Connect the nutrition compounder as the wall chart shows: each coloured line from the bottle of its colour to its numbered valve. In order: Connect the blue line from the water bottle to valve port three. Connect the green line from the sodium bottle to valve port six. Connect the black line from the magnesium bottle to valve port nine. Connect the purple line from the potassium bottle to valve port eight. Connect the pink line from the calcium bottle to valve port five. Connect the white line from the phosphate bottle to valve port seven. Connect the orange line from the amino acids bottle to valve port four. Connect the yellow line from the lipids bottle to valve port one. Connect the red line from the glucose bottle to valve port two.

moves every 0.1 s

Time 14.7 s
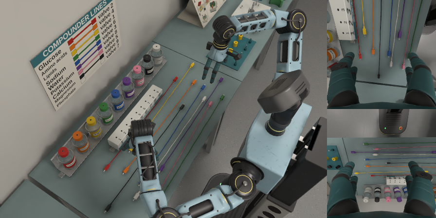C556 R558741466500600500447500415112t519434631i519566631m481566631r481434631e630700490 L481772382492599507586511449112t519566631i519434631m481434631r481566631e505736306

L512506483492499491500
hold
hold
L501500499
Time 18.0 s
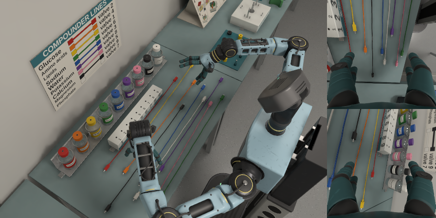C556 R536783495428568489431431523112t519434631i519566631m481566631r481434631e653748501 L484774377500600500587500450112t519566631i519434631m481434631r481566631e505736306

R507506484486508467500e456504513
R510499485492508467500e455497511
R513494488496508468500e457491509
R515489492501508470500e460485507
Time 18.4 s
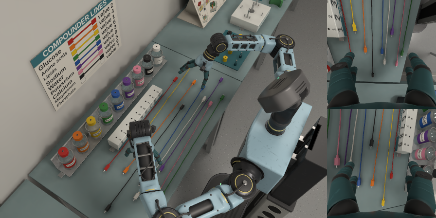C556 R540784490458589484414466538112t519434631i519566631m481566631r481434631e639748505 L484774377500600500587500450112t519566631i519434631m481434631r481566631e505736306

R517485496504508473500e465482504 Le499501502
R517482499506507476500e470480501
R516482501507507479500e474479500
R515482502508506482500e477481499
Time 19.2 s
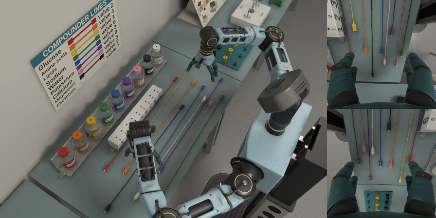C556 R550775490498600498413499549112t519434631i519566631m481566631r481434631e624737506 L483774377500600500587500450112t519566631i519434631m481434631r481566631e505737306

R502498500
hold
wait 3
R502499499
hold
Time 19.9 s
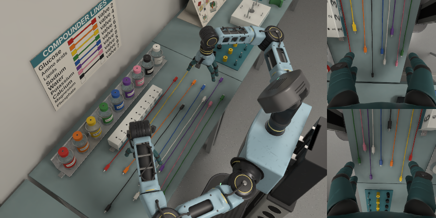C556 R550774490500600500413500549112t519434631i519566631m481566631r481434631e624737506 L484774377500600500587500450112t519566631i519434631m481434631r481566631e505737306

hold
hold
R501496499t500503500i500497500m500496500r500504500 L501496499t500497500i500504500m500504500r500497500
R501494499t500512500i500488500m500488500r500512500 L501494499t500488500i500512500m500512500r500488500
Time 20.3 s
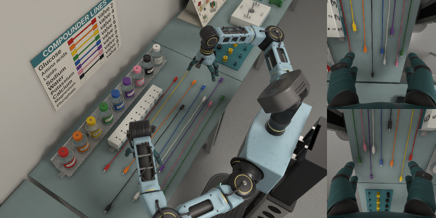C556 R551774490500600500413500549112t519436631i519564631m481564631r481436631e624736506 L484774377500600500587500450112t519564631i519436631m481436631r481564631e505737306

R501499500t500512500m500488500r500512500 L501499500t500488500i500512500m500512500
R500507500501500499500t500511500i500489500m500489500r500511500 L501507500t500489500i500511500m500511500r500489500
R500515500t500511500i500489500m500489500r500511500 L501515499t500489500i500511500m500511500r500489500
R500519500t500511497i500489499m500489498r500511498 L501519499t500489497i500511498m500511498r500489499
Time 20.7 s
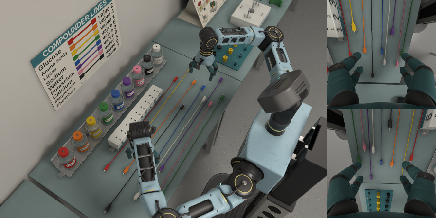C556 R550776490501600500413500549082t519452631i519550631m481550631r481450631e623737506 L484776377500600500587500450082t519548631i519450631m481450631r481550631e505737306

R501523499t500511492i500489495m500489494r500511494 L502523499t500489491i500511493m500511493r500489494
R501525500t500515485i500489488m500488487r500512487 L502525499t500486485i500512487m500512487r500489488
R501529500t500515484i500484483m500484483r500516483 L502529500t500485484i500516483m500516483r500484483
R501531500t500512487i500486484m500487485r500514485 L501531500t500488487i500514485m500514485r500486484
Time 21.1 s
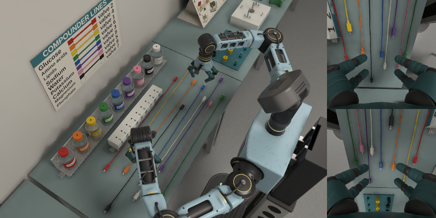C556 R550786491501600500413500549048t519470616i519534619m481533618r481467618e624740506 L484786377500600500586500450047t519530615i519467618m481467618r481534619e505740304

R501532499t500508491i500489488m500490489r500510489 L501532499t500491491i500510489m500510489r500489488
R501532499t500508495i500492492m500492493r500508493 L501532499t500492495i500509493m500509493r500491492
R501530500t500509498i500492496m500492496r500508496 L501530499t500490498i500508496m500508496r500492496
R501529500i500490498m500490498r500509498 L502528499i500510498m500510498r500490498
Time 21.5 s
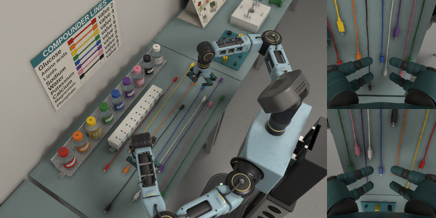C556 R550797490501600500413501549026t519480609i519523610m481523610r481477610e625744506 L484797377500600500587500450025t519519609i519478609m481478609r481523609e505744304

R501526500t500505500i500490499m500493499r500506499e499505500 L501526499i500506499m500506499r500495499
R501523500t500504500i500495500m500495500r500505500 L501523500t500497500i500505500m500505500r500495500
R501520500t500502499i500498499m500498499r500502499 L501520500t500499499i500501499m500501499r500498499
R501517500t500505497i500494496m500493496r500508496 L502517499t500495497i500506496m500506496r500493496
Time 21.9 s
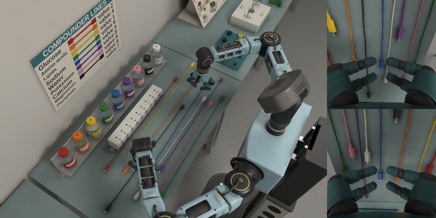C556 R550805491501600500413501549015t519485609i519516609m481517609r481483609e625746506 L484805377500600500587500450016t519516608i519483609m481483608r481517609e505746304

R501514499t500502499i500497499m500497499r500502499 L501514499t500498499i500502499m500502499r500498499
R501511499t500504498i500494497m500494497r500506497 L501511499t500496498i500507497m500507497r500494497
R501507499t500498502i500502502m500501502r500499502 L501507500t500502502i500498502m500498502r500502502
Ri500502502 Lt500502502i500499502m500499502r500501502
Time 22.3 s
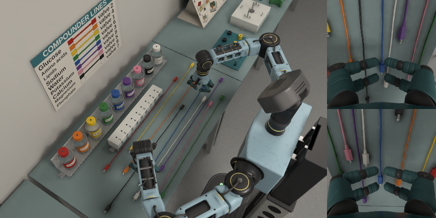C556 R550809491501600500413500549008t519488607i519512607m481512607r481488607e625747506 L484809377500600500587500450008t519512607i519488606m481488606r481513607e505747304

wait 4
L501499499
hold
hold
R503514501500501500500 L503514501500501500500
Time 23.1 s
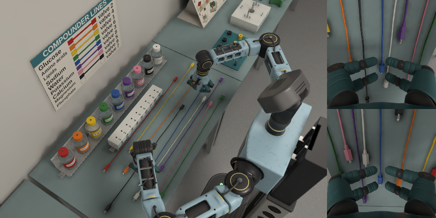C556 R550809491500600500413500549013t519485609i519514609m481514609r481486609e625747506 L484809377500600500586500450013t519515609i519485609m481485609r481515609e506747304

R506527502499502501500 L505527502
R506532502 L505531502e498506504
R504526501 L503526501
R502518500 L502517500501500500500
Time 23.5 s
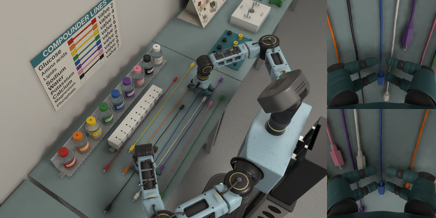C556 R551819491500600499414500551013t519485609i519514609m481514609r481486609e626750506 L485819378500600500586500449013t519515609i519485609m481485609r481515609e505749305

R501511499 L501511499
R499506501 L503506498
R497504502 L505503497
R497503502
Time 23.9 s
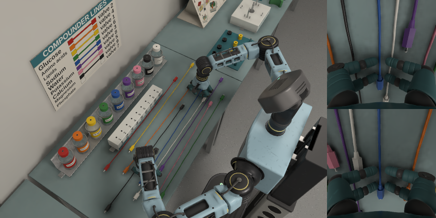C556 R551821492500600499414501551012t519486609i519514608m481514608r481486608e625751506 L486821377500600500586500449012t519514608i519485609m481485609r481513607e505750305

Lr500501502
Ri500501501
Rm500501501 Lr500502503
Rm500502501r500499501 Lt500502502m500500501
Rt500502501i500499501m500499501r500501501 Lt500499501i500502500m500502500r500500503
Rt500504501i500496501m500496501r500504501 Lt500496501i500505500m500505500r500497502
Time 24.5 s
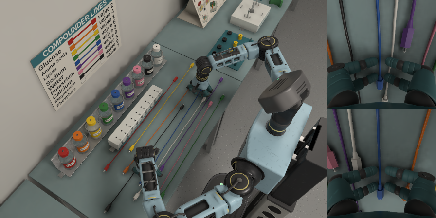C556 R551821492500600499414500551011t519486609i519513609m481514608r481486609e625751506 L486821377500600500586500449011t519513609i519486609m481486609r481512608e505750305

Rt500505501 Lr500496501
Rt500505500i500495500m500496500r500504500 Lt500495500i500505500m500505500r500496501
Rt500505500i500495500m500495500r500505500 Lt500495500i500505500m500505500r500496501
Rt500505500i500495500m500500501r500500501 Lt500495500i500505500m500499500r500501501
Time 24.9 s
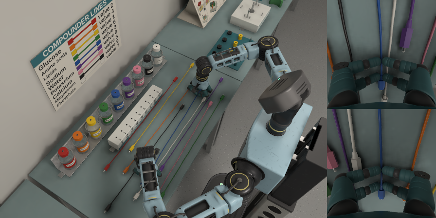C556 R551821492500600500414500551000t519492609i519508609m481509609r481490609e624751506 L486821377500600500586500449000t519507609i519492609m481490609r481509608e505750305

Rt500505500i500495500 Lt500496501i500505501m500499500
Rt500505500i500495500m500501500r500499500 Lt500495500i500505500
Rt500501499i500498499m500497499r500503499 Lt500498500i500506500
Rt500503497i500495496m500494497r500506497 Lt500498498i500502498m500502499r500499500
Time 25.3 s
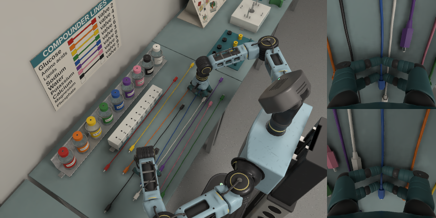C556 R551821492499600499414500551000t519494610i519508610m481510609r481490609e625751506 L486821377500600501586500449000t519506610i519493610m481489609r481510608e505750305

Lt500497497i500505496m500505497r500496498
Ri500495497 Lt500496497
hold
R500500500 L501500500
